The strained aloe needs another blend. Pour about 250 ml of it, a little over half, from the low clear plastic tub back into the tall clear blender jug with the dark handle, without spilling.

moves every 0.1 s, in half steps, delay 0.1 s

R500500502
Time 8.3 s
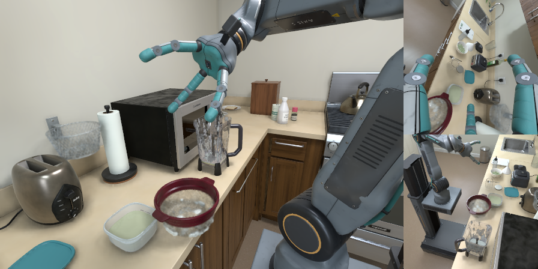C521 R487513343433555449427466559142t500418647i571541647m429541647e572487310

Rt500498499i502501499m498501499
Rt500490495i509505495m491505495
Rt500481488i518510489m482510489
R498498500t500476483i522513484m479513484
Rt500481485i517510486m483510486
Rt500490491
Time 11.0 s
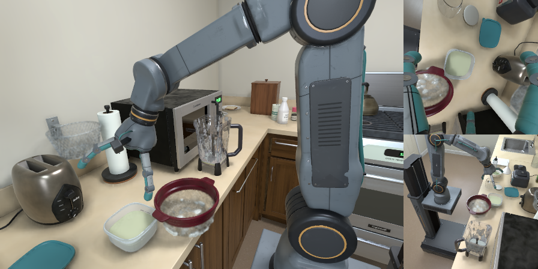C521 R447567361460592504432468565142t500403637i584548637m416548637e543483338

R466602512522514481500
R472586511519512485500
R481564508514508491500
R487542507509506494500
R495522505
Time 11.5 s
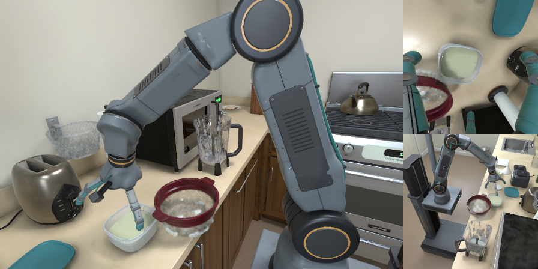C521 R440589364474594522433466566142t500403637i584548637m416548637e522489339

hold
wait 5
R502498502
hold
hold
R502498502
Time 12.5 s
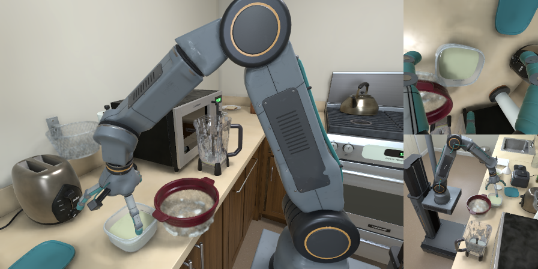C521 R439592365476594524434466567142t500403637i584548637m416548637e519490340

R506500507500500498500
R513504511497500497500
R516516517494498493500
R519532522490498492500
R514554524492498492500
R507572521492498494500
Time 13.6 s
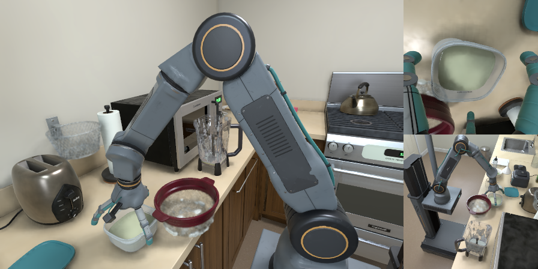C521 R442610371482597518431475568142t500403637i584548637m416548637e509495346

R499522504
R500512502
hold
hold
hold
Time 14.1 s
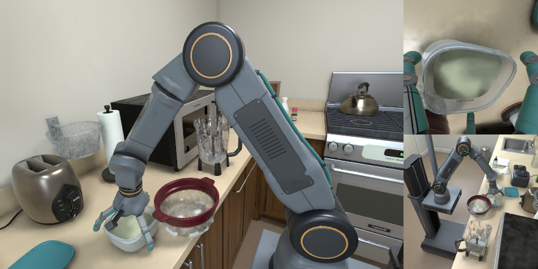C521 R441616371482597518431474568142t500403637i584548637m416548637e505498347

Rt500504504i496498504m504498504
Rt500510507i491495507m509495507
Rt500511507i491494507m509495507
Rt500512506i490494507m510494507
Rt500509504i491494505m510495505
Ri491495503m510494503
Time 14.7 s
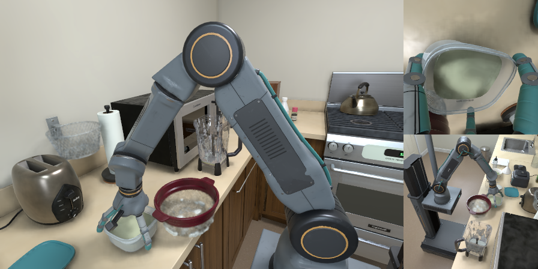C521 R441616371482597518431474568142t500414644i575543644m425543644e505498347

Rt500492496i501501499m509495501
Rm508496500
Rt500502500i489494504m508496503
Rt500514505i477487507m516491505
Rt500521507i469482507m523487505
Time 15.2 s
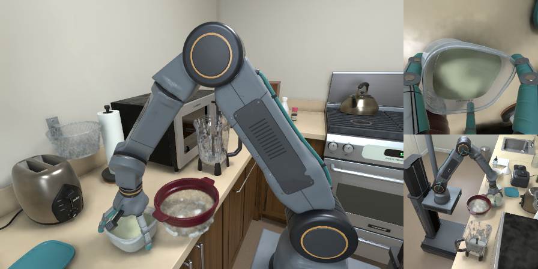C521 R441616371482597518431474568142t500412643i573542645m436537647e505498347

Rt500516505i471484506
Rt500512503i472486505m525489504
hold
hold
Ri474487505
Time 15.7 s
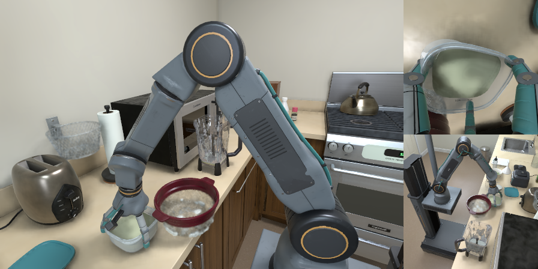C521 R441615371481597518431474567135t500422647i567537647m437534648e505497347

R500500502
hold
hold
R498494502i474488505m525491503
R495486505500500500500
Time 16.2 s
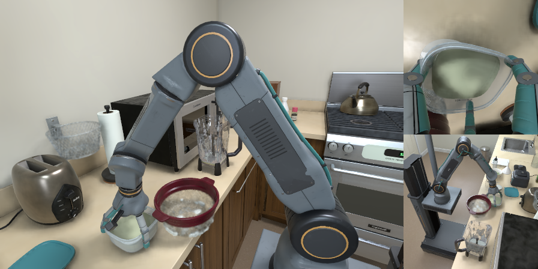C521 R441615371481597518431474567135t500422646i567537647m437534648e505497347

R488470511
R483450514
R480428519
R479412525
R485396534500498500500m525492504
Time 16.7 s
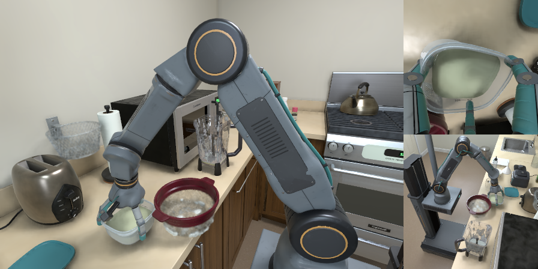C521 R438608374482597518431474567135t500422646i567537647m437534648e508496347

R493386541500496500500
R502380547500494500500
R513382550500492500500
R525386556500490500500
R534390560500488500500
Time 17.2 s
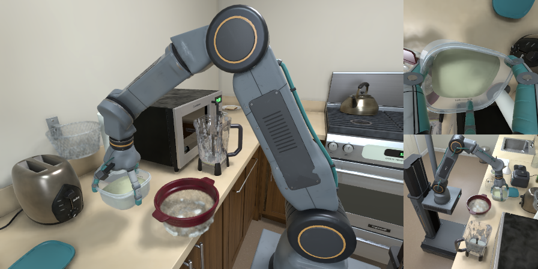C521 R437584383481597517429474565135t500422646i567537647m437534648e517492348

R545396564500486500500
R552402566500486500500t499511503i473489505m525493503
R561410570500484500500
R566418573502484500500
R573426576502484500500
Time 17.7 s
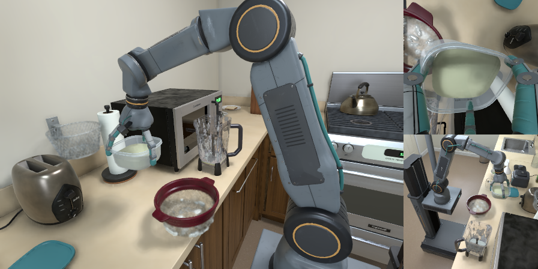C521 R447562397479597515422474557135t500422646i567537647m437534648e528488350

R575434579502484500500
R580442582500482500500
R581452584498482500500t499511503m526493503
R583460588497484503500t499511503
R584468590495484505500t499511503
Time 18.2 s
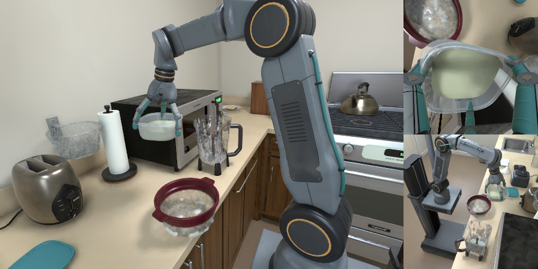C521 R463548415476596512415474546135t500422646i567537647m437534648e535487353

R587476593495486507500t499511503i473490505
R585484594494488508500t499511503
R583492596494490508500t499511503i472490505m526494503
R581498596494490508500t498511503
R574504592495492507500t500519505i469483502m528486500
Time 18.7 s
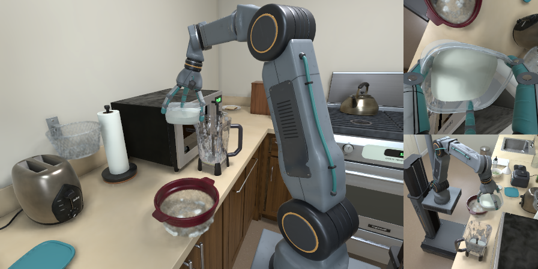C521 R482543436470595504412471538135t500422647i567537647m437534648e539489365

R566508584497494507500
R552510568
R541510554498498502500t500520504i469483502m529486501
R527506537
R518504525
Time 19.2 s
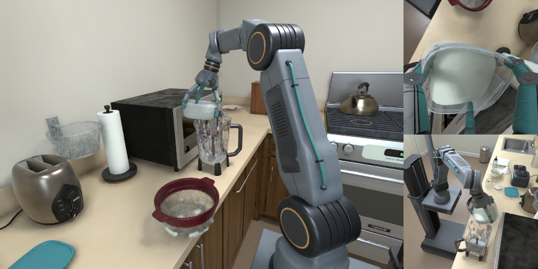C521 R496546453466594500412468535133t500423647i565537646m437534647e541495379

hold
hold
hold
hold
hold
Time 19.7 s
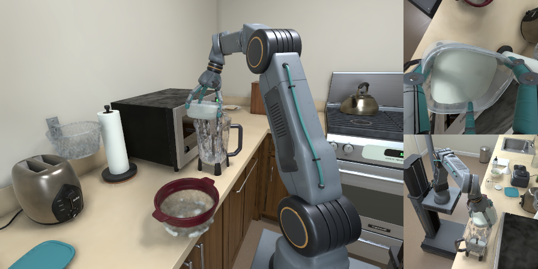C521 R498547457466594499412468535133t500424647i564537646m436534647e542496382

hold
R499496496
hold
hold
hold
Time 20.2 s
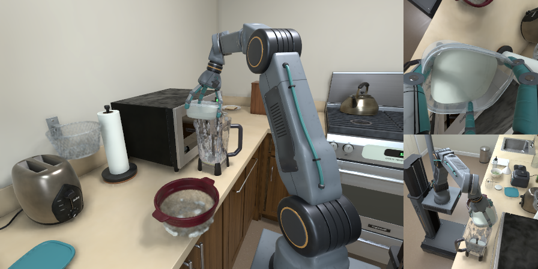C521 R497547456466594499412468535133t500424647i564537646m436534647e542496382

hold
hold
hold
hold
hold
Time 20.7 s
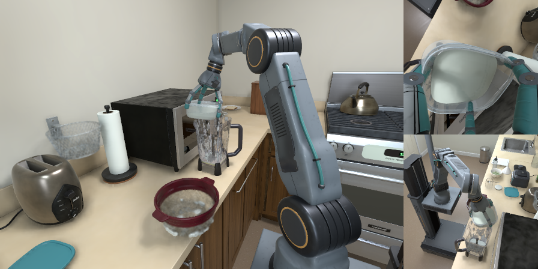C521 R497547456466594499412468535133t500424647i564537646m436534647e542496382

hold
hold
hold
hold
hold
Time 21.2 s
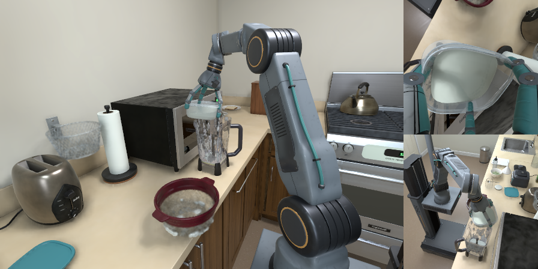C521 R497547456466594499412468535133t500424647i564537646m436534647e542496382

hold
R502494498498500502500
R502492500495500505500
R502488500492500510500
R502488500489500513500
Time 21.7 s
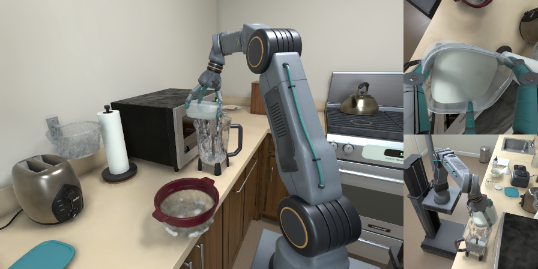C521 R498546456464593498412467535133t500424647i564537646m436534647e542496382

R502486500487500515500
R502486502485500516500
R502484502484500518500
R504486501484500518500
R504488501483500516500
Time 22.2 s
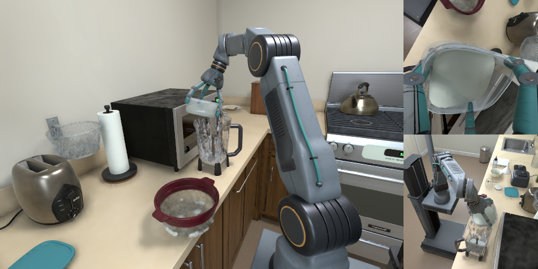C521 R497544456454588489417461539133t500424647i564537646m436534647e544499387

R504488501487500515500
R504490501489500513500
R504490501492500510500
R502492500494500508500
R502494502495500505500
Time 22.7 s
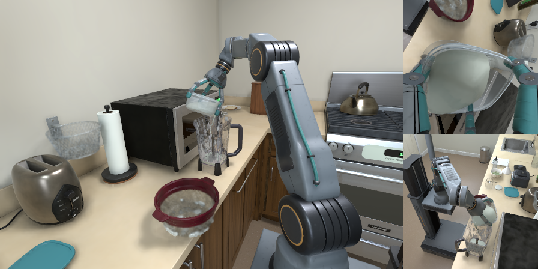C521 R498542457444581480421456543133t500424647i564537646m436534647e546502392

R502494500495500505500
R502494500495500505500
R502494500495500505500
R502496500495500505500
R502496500495500505500
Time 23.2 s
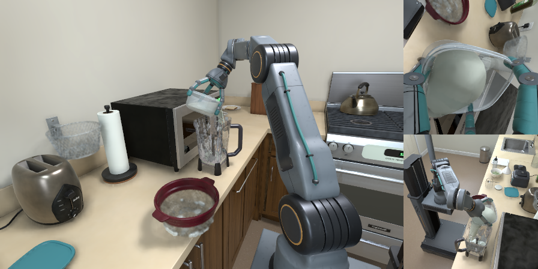C521 R498541457441577477423455545133t500424647i564537646m436534647e547504395

R502494500495500505500
R502494500495500505500
R502494500495500505500
R502496500495500505500
R502496502495500505500
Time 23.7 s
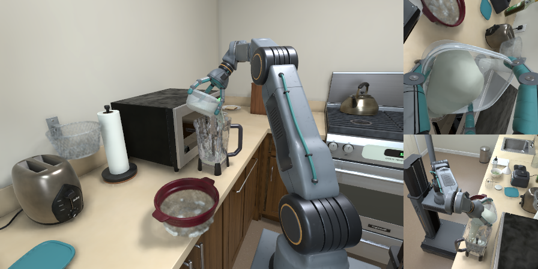C521 R498541457438574474425454547133t500424647i564537646m436534647e548505396

R502496502495500505500
R502496500495500505500
R502496500497500505500
R504496499497500505500
R504494499495500505500
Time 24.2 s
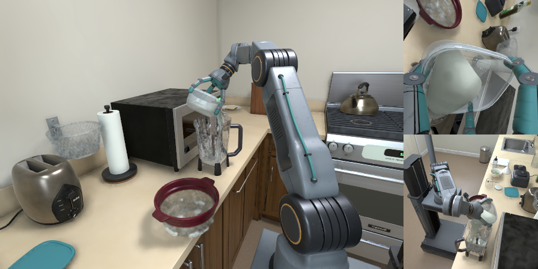C521 R499540458435570471427452549133t500424647i564537646m436534647e549507398

R502494502495500505500
R502496502495500505500
R502498500495500505500
R502498500
R502496500497500503500
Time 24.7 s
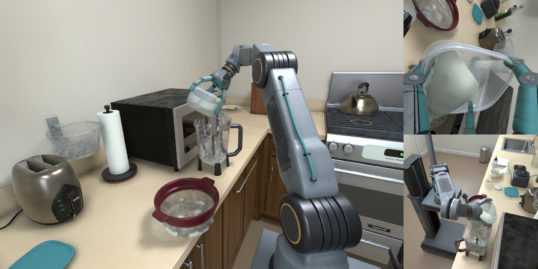C521 R499540458432566468429451551133t500424647i564537646m436534647e550508400

hold
R500496498498500502500
R500498498
R500498498502500500500
R500498498505500495500
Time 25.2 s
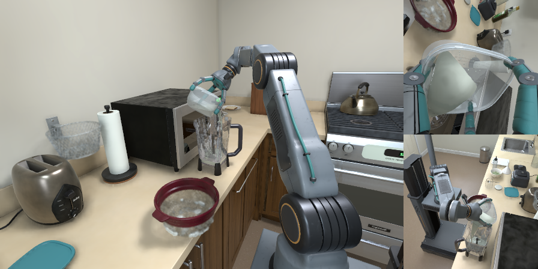C521 R499540458431564467430451552133t500424647i564537646m436534647e550509401

R497498495508500492500
R494500493511500487500
R494502491514500482500
R494504491518500480500
R494504491521500477500
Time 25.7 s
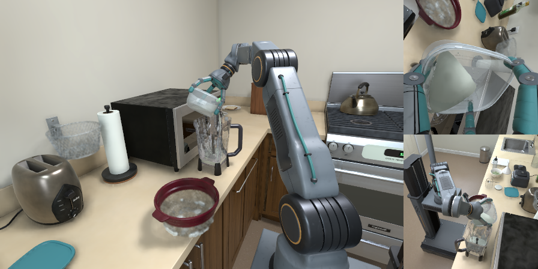C521 R499541458435571471427453549132t500424647i564537646m436534647e548507398

R492506492523500476500
R492508494523500476500
R494510493523500474500
R497512495523500474500
R497512495523500474500
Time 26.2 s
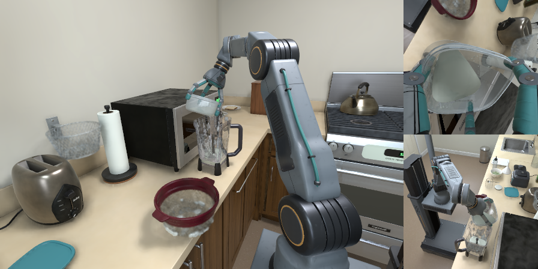C521 R498543457450585485419459541132t500424647i564537646m436534647e545501390

R497512495523500476500
R499512496523500476500
R500512498521500477500
R500512498520500479500
R500510498514500482500
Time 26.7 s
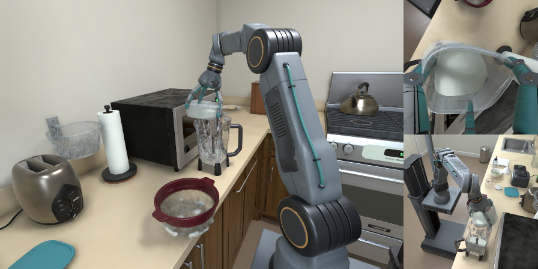C521 R498547456467594501412468534132t500424647i564537646m436534647e542496381

R500508498511500487500
R502504500506500492500
hold
hold
hold
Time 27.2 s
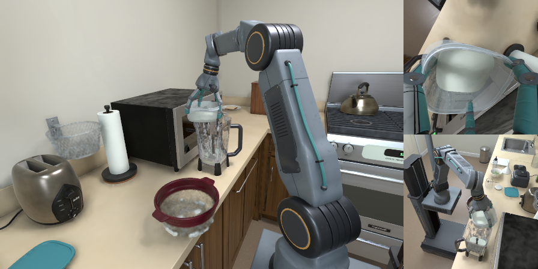C521 R498549457475597508409474532132t500424647i564537646m436534647e540494378

hold
hold
hold
hold
hold
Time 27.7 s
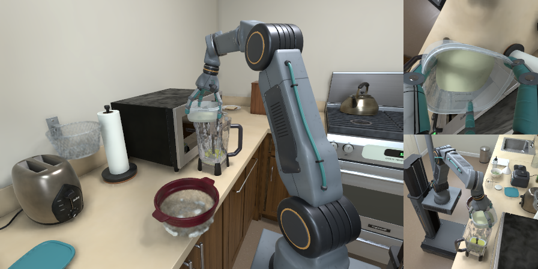C521 R498549457475597508409474532132t500424647i564537646m436534647e540494378

R496494493
R490492484
R478488468
R467486452502502500500
R452484433
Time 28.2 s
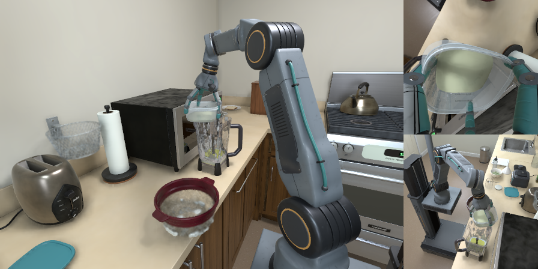C521 R496548454475597508409474532132t500424647i564537646m436534647e540493376

R440482417500504500500
R429486405500508500500
R422492399500510500500
R417500398500512500500
R415508398498514500500
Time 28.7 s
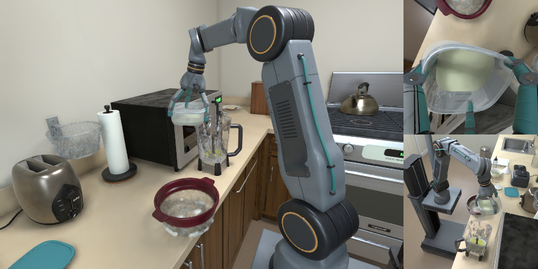C521 R482546436476597510410474536132t500424647i564537646m436534647e538488363

R414518402498516500500
R415526404498516500500
R415536406500516502500
R416544408500518502500
R419554412500518500500
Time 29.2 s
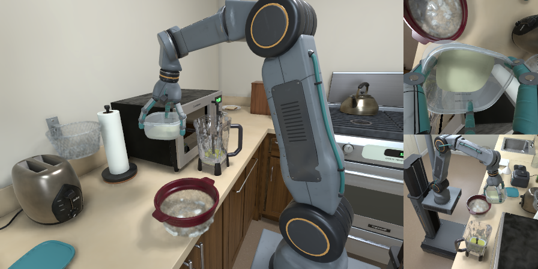C521 R463551414478597513415474547132t500424647i564537646m436534647e535487353

R421562415498518500500
R428572418498518500500
R433578423498518502500
R442588425498516502500
R449596429498516502500
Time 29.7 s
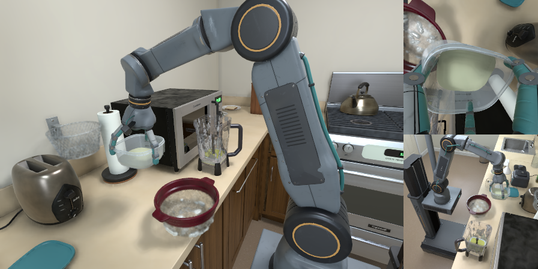C521 R445566395480597516423474558132t500424647i565537646m436534647e526488349

R460604433500514500500
R470608439500512500500
R483612444500508500500
R495612450498506500500
R507604457498504500500
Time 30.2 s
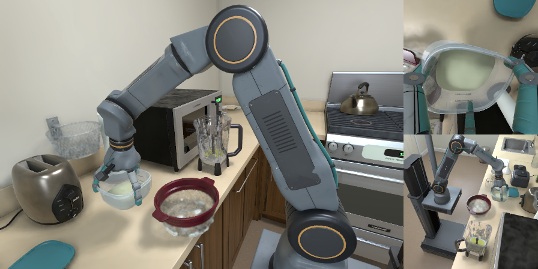C521 R436590380482597519430474566132t500424647i565537646m436534647e514493347

R515590466
R519574473
R520560481
R517544486
R516532490
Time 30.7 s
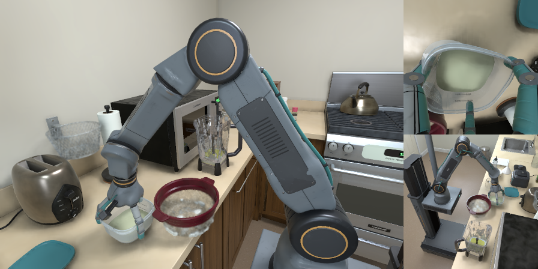C521 R439610373482597518431474567132t500424647i565537646m436534647e507497347

R513520493
R509514496
hold
hold
hold
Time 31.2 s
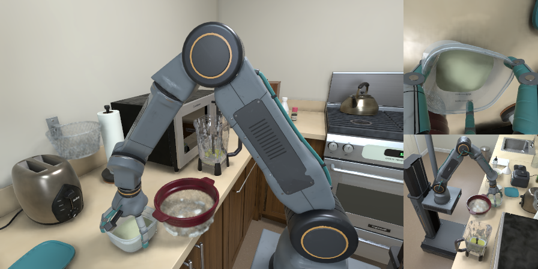C521 R441615371482597518431474567132t500424647i564537646m436534647e505498347

R502498500
hold
hold
R500498502
R502498500500500500500
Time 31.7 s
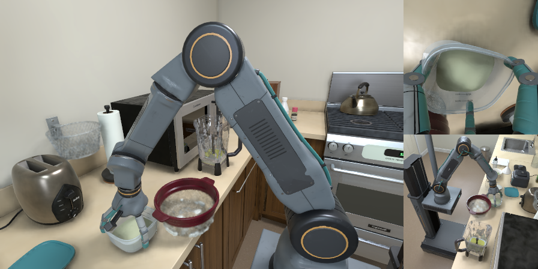C521 R441615371482597518431475568132t500424647i565537646m436534647e505498346

hold
hold
hold
Ri470484502m529485501
R500498502t500509502i486492503m514493502
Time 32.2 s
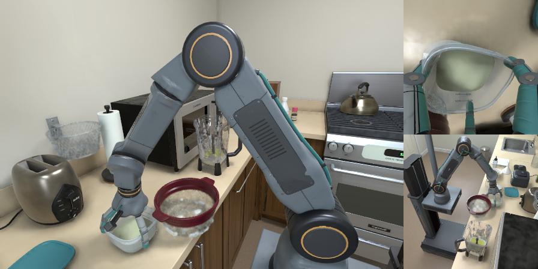C521 R441615371482597518431475568132t500424647i565537646m436534647e505498346

Rt500499500i500500501m500500501
Rt500497500i502501501m498501501
Rt500496500i503502501m497502501
Rt500489496i508505498m490507498
Rt500477487i518510490m480514489
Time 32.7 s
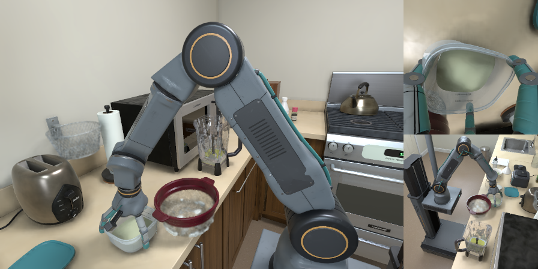C521 R441616371482597518431475568142t500420647i569540646m432536646e505498347

Rt500478485i518510488m482513488
Rt500491493i510506492m491507492
Rt500501500i502501498m499502498
hold
Rt500503502
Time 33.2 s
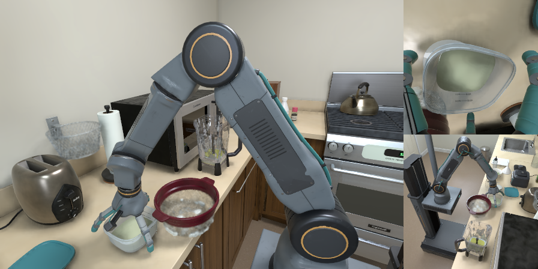C521 R441615371482597518431475568142t500400635i586549636m415549637e505498346

hold
R502496500
R502490500500500502500
R504476499
R505460497
